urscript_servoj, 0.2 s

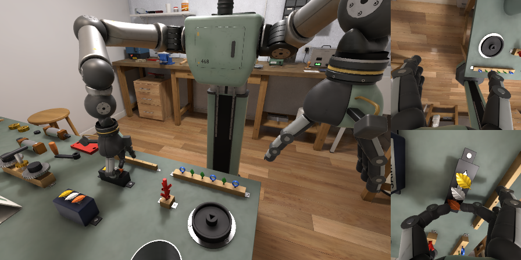R joints 100 30 -116 87 -69 10 -57, 583 -194 46, 0 0 -100, -91 -40 0, 16, tips 0 -19 128, 23 82 143, 0 15 129, -23 83 143. L joints 129 33 -133 81 -76 34 -140, 602 316 243, 0 0 -100, 0 -100 0, 126, tips 0 76 145, 23 -74 147, 0 -74 147, -23 -74 147. Torso joints 692. Base. Camera 912 215 454, -81 -33 -49, -37 93 -2
servoj([1.7481, 0.5163, -2.0225, 1.5182, -1.2093, 0.1679, -0.9879]) # right
rq_move(223) # right
set_thumb([0.000, -0.019, 0.128]) # right
set_index([0.023, 0.082, 0.143]) # right
set_middle([0.000, 0.015, 0.129]) # right
set_ring([-0.023, 0.083, 0.143]) # right
servoj([2.2542, 0.5779, -2.3299, 1.4172, -1.3248, 0.6008, -2.4449]) # left
rq_move(0) # left
set_thumb([0.000, 0.076, 0.145]) # left
set_index([0.023, -0.074, 0.147]) # left
set_middle([0.000, -0.074, 0.147]) # left
set_ring([-0.023, -0.074, 0.147]) # left
set_torso([0.692])
set_base([0.000, 0.000, 0.0000])

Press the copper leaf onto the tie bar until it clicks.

servoj([1.7480, 0.5141, -2.0222, 1.5153, -1.2096, 0.1690, -0.9885]) # right
rq_move(209) # right
set_thumb([0.000, -0.022, 0.128]) # right
set_middle([0.000, 0.018, 0.129]) # right
set_ring([-0.023, 0.084, 0.143]) # right
set_base([0.000, 0.000, 0.0001])
